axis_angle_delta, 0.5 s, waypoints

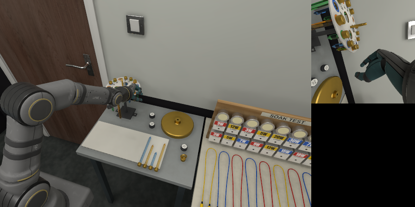R 609 -134 227, 38 -47 -80, 92 27 28, 11, tips 13 23 104, 13 57 105, 5 36 61. Base. Camera -36 -402 847, 69 21 -69, 30 -95 1

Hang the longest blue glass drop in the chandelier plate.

position: -7.2 -4.1 -5.7; rotation: 0.55 -0.29 -0.78 37.8; gripper: 1.1; thumb: 0.0 0.0 0.1; index: 0.0 -0.1 0.0; middle: 0.0 0.0 0.0
base: 0.0 0.0 0.0
